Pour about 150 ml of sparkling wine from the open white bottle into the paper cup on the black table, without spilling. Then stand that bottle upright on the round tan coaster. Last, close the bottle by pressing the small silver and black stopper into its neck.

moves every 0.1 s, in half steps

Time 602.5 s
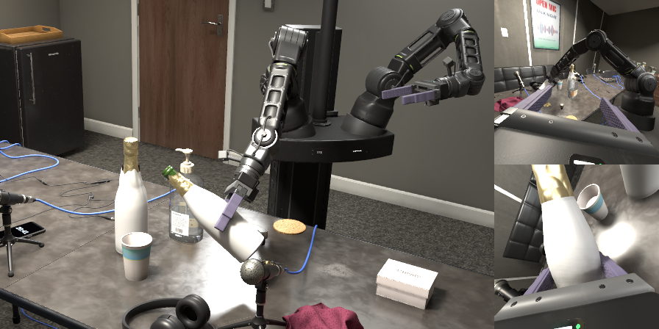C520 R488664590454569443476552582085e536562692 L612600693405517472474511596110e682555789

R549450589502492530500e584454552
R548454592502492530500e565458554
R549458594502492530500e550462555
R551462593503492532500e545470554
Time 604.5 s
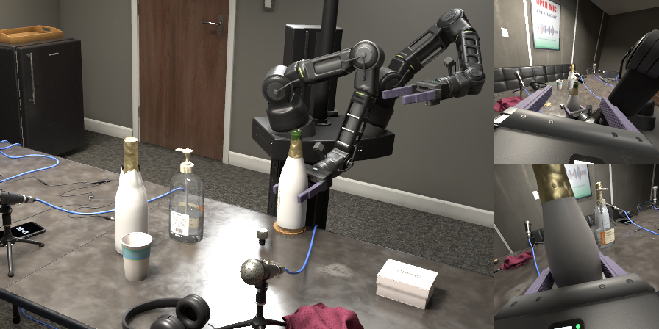C520 R537672666432520429428501569084e597576729 L612600693405517472474511596110e682554789

R496504502
hold
hold
R497500504501500502526
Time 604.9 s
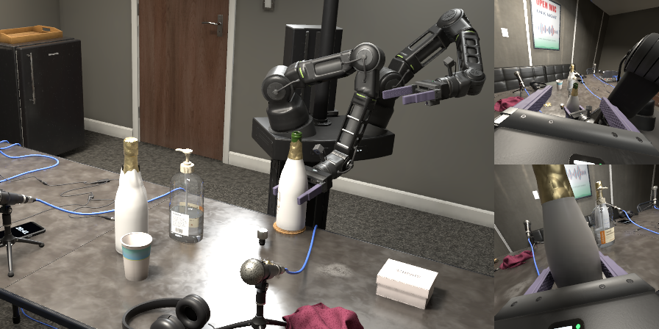C520 R537673666432519429428501569084e597577728 L612600693405517472474511596110e682554789

hold
R496500502
hold
hold
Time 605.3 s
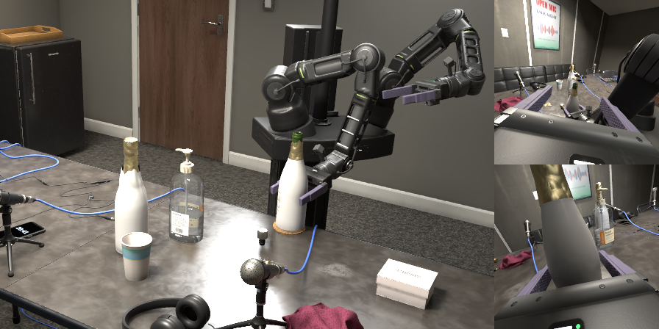C520 R536673666432519429428500569106e598578728 L612600693405517472474511596110e682555789

hold
hold
hold
hold
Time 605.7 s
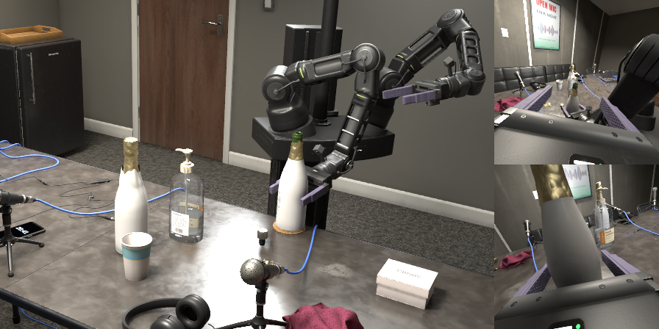C520 R536673666432519429428500569110e598578728 L612600693405517472474511596110e682555789

hold
R496502500
hold
hold
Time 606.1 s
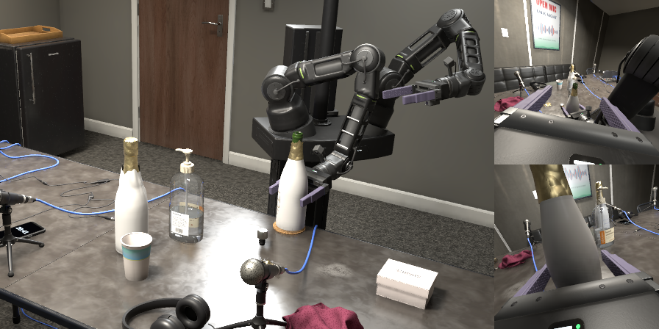C520 R536673666432519429428500569110e598578728 L612600693405517472474511596110e682555789

hold
R505496511
R515492521
R532484538
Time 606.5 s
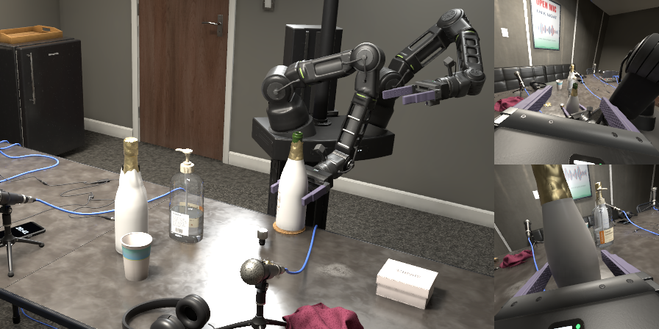C520 R538673668432519429428500569110e598577729 L612600693405517472474511596110e682555789

R546478551
R554478554e505474558
R556480546500498500500e506480566
R564486530502496499500e505486563
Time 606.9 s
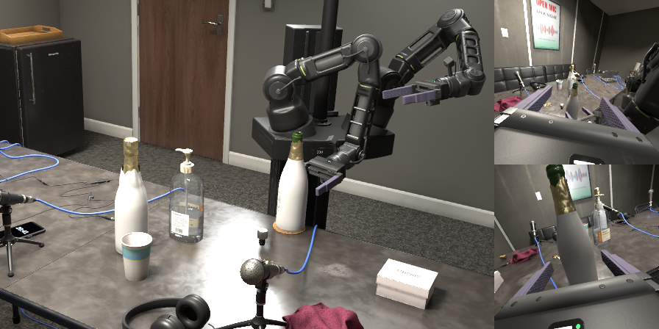C520 R548669677432520429428500569110e598571740 L612600693405517472474511596110e682555789

R570494510504492500500e504492547
R570498492509484500500
R566500480512476501500
R557502471514470502500
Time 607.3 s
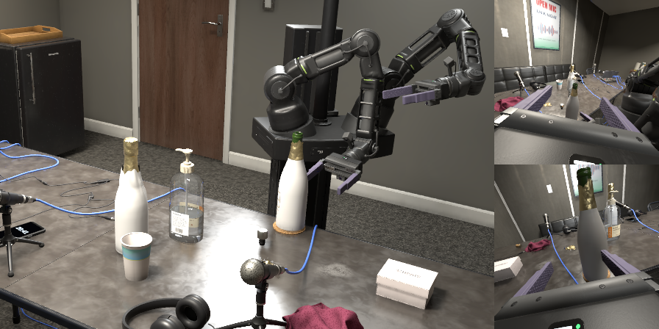C520 R566667678441524423420496560110e598569747 L612600693405517472474511596110e682554789

R550504466516468501500
R545502464516466501500
R543502461516466501500
R539502458518466500500
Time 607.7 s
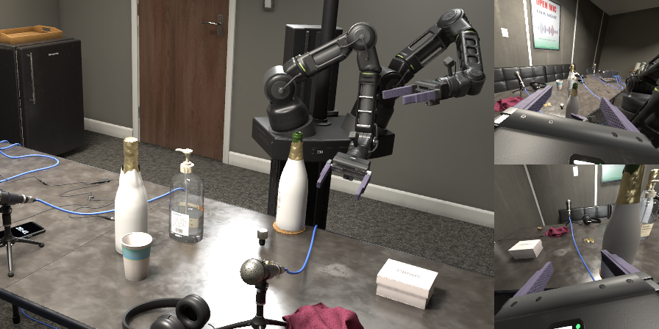C520 R575668671459533415409489540110e594564747 L612600693405517472474511596110e682554789

R533502454519466502500
R527500451519468502500
R520500450521468503500
R511500450522470504500
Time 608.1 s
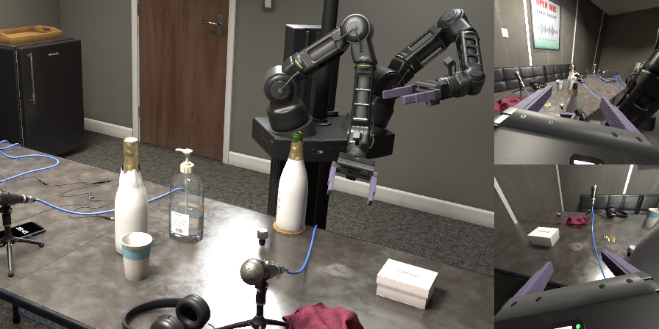C520 R583669658482546413402483511110e588557743 L612600693405517472474511596110e682554789

R502500450524472504500
R494500452526474503500
R488500454527474504460e426460441
R484498459529476504460
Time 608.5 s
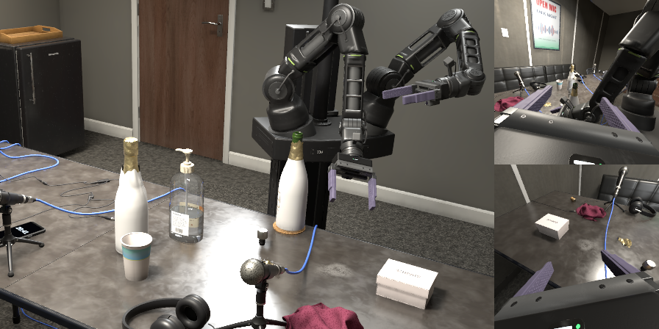C520 R583669648497562422403479487110e575549731 L612600693405517472474511596110e682555789

R478498462530478503460
R476498465530478503460
R475498468530480503466
R474498471533482504500
